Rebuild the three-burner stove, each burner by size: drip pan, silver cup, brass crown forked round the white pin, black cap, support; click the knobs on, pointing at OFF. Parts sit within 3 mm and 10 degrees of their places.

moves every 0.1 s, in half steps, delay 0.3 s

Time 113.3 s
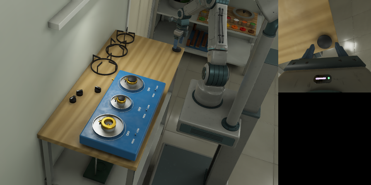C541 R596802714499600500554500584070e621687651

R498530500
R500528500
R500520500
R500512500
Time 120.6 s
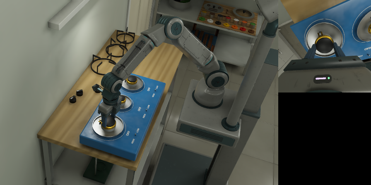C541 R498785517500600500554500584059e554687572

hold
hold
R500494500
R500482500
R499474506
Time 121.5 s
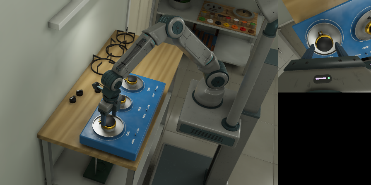C541 R498781518500600500554500584071e556685573

R506500621500508500500
R507500633500508500500e532474567
R507498637500508500500
R507500639500508498500
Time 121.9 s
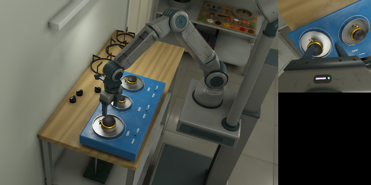C541 R498780536500600500557500582071e561680582

R507500637500508498500
R507500637500508500500
R505498639500508500500e531492557
R507500639500508500500e527498557
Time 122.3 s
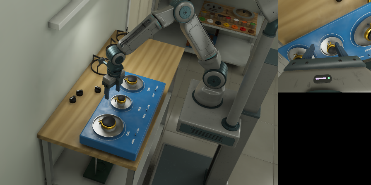C541 R499780565500600499562500579071e568676595

R507502639502508500500e523502554
R507500637502508500500
R507498637500508500500
R507500639500508500500
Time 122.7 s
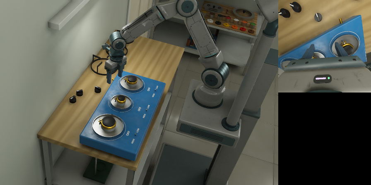C541 R500780594500600499566501575071e574675607

R507502639500508500500
R507500637502506500500
R507500637502508500500e509526557
R507500637500508500500
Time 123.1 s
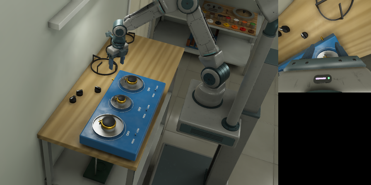C541 R501780622500600499570501571071e577677617

R507500639500508500500
R507502639500508500500
R507506637502508500500
R505520631502508500500
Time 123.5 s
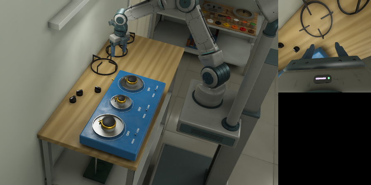C541 R502780651500600499574501567071e578683629

R507536619502506500500
R505546595500504500500e489564551
R504550567500504500500e490556541
R500542538
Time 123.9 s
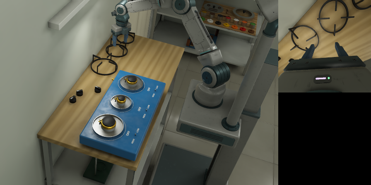C541 R503784678500600499577501563071e576694640

R499526514
R500512504
hold
hold
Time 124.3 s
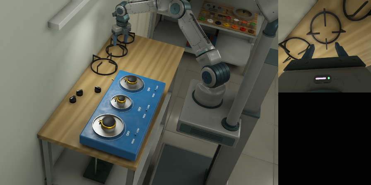C541 R503792688500600499578501562071e574703646

hold
R500500500500500500460
R500500500500500500460
R502502502500500500460
R502506502500502500481
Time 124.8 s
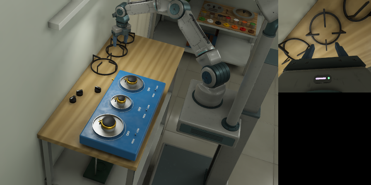C541 R503793688500600499578501562071e574703646

R504514504
R503522506500502500500
R504528504
R502526502
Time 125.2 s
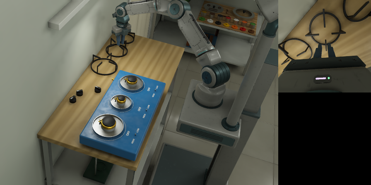C541 R503794689500600499579501561019e574704647

R500518500
R500510500
hold
hold
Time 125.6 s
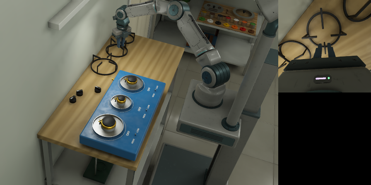C541 R504798689500600499579501561019e573706648

hold
R500500500500500500481
hold
hold
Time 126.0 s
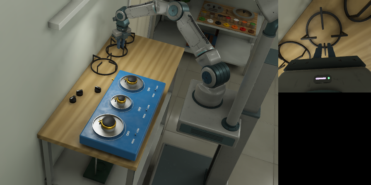C541 R504800689500600499579501561019e573707648

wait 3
R500490500
R500478496
R504450484
R507424465502502500500
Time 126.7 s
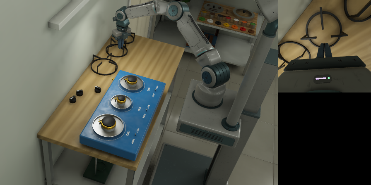C541 R504800689500600499579501561004e573706648

R514404435502504500500
R519400405500506500500e542408442
R526406382500506500500
R529416370500506500500
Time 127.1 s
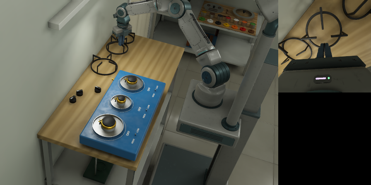C541 R505788685500600500580500560004e577695642

R529440364500506500500
R529466362498506500500
R529488362498506500500
R529496364500508500500
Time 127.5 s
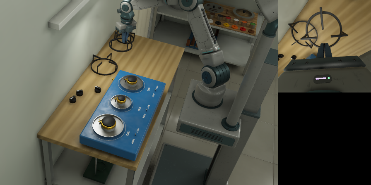C541 R511770660499600500582500557004e587677626

R529498364500508500500e526462434
R529498364500506500500e526468440
R529500366498506500500e524474440
R529500366498506500500
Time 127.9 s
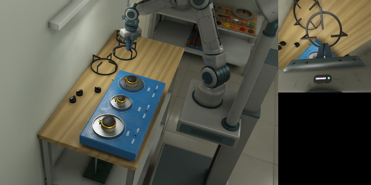C541 R517768632499600501585500552004e593667610

R526498376500506500500
R522500394500506500500
R515510423
R511522453
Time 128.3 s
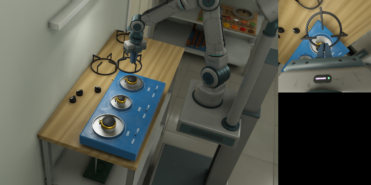C541 R524768604500600500587500548004e598662598

R504534478
R501540492
R500532498
R500518502
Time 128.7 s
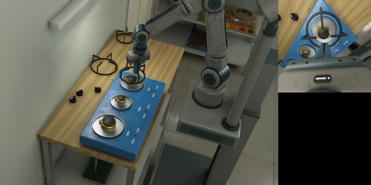C541 R527771590500600500589500546004e598661595

R500506502
hold
hold
hold
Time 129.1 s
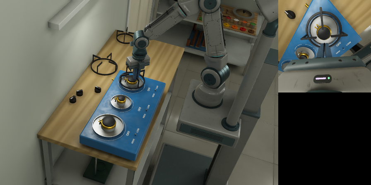C541 R527777590500600500589500546004e595663596

R500500500
R500504500
R500506500498502500500
R500508500
R500510502500500500500
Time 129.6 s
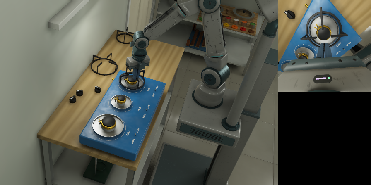C541 R527778590500600500589500546004e594663596

R500510500
R500510500
R502510500
R502510500
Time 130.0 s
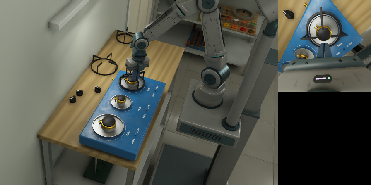C541 R527780590500600499589500546004e593663597

R500508500
R500506500
hold
R500500500
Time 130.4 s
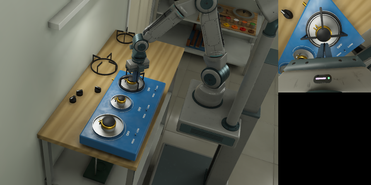C541 R527782590500600499589500546004e591664598

hold
hold
R500500500500500500514
hold
hold
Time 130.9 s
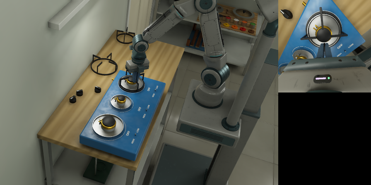C541 R527782590500600499589500546004e591664598

hold
R500494500
R502482502
R499472512
R497470528500504500500
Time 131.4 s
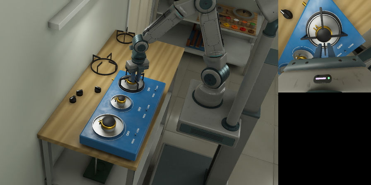C541 R527782590500600499589500546018e591664598

R492476558502508500500
R489488589504512502500e505504527
R487496617504514502500
R483500635506516503500
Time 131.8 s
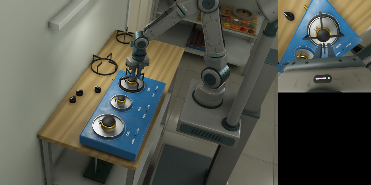C541 R527778592500600499589500545018e594663597

R482500643506518503500
R482500643508520501500
R484500645508520501500
R482502645508518503500e482530561
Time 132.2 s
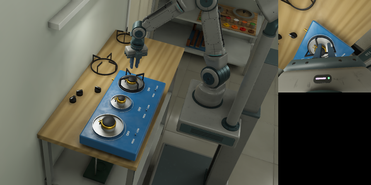C541 R523776618498600503594501535018e593666607

R484500645508518503500
R484500645508518501500
R482500643508518501500
R482500643508518501500
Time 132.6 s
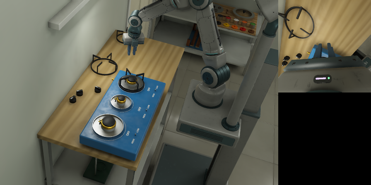C541 R519776644498600507597500523018e590670615

R484500645508518501500
R484500645508518501500e472566566
R482506643508518501500e469578569
R482516643508518501500
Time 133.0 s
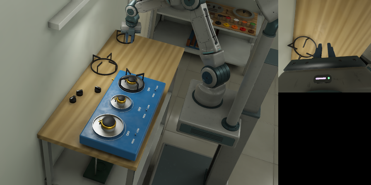C541 R515776678499599512600500509018e583682631

R483532633506518501500
R485550617506516501500
R489562589506512501500
R492562558
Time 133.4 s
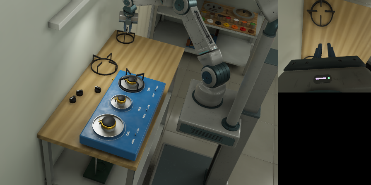C541 R512777704500599517600500497018e577695642

R493546527504502500500
R497528510502502500500
R498512500
hold
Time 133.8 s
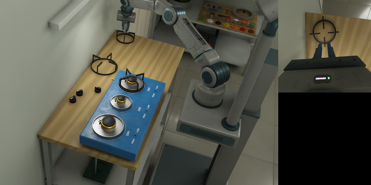C541 R509790725502598519599500488018e569719652

hold
hold
hold
R502502502
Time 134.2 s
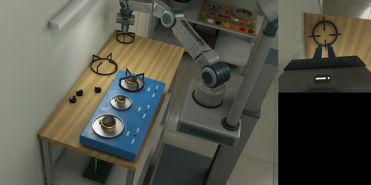C541 R509792725502598520599500488018e569720652

R504506504
R505514507500502500500
R505522507
R504526504
R502526500
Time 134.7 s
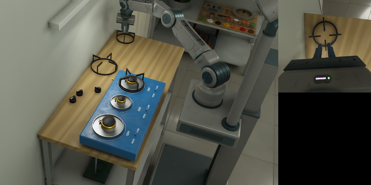C541 R510793726502598520599500488018e569720652

R500518500
R500510500
R500504500
hold
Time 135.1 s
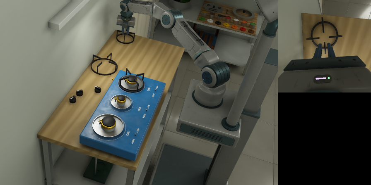C541 R510798726502598520599500487018e569722653

hold
R500500500502500500482
hold
R500498498500500500500
